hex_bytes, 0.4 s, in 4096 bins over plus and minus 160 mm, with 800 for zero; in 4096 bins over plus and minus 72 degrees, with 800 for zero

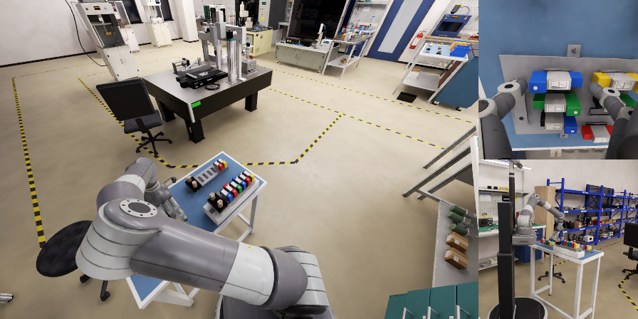R -364 747 386, 4 100 -4, 72 -6 -69, 94, tips 0 -59 176, 30 125 157, 0 57 178, -30 122 159. Base. Camera 809, 0 72 70, 100 0 0

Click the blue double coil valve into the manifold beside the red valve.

8027F88F480180380661C800800800800800800800800800800800800800800800
